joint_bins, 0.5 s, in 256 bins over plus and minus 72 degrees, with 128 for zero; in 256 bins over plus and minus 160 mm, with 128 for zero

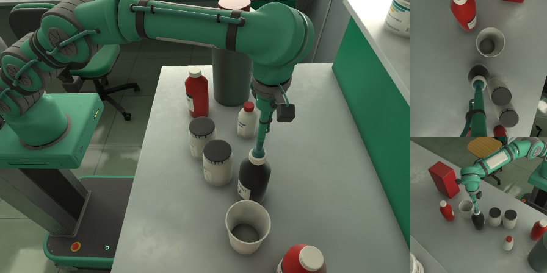R joints 15 53 -5 43 -34 107 -156, 752 -183 217, 0 0 -100, -95 -30 0, 0. Torso joints 592. Camera 668 -566 746, -7 63 -77, 100 5 -5

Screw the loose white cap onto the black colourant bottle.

128 127 130 131 130 124 130 0 128
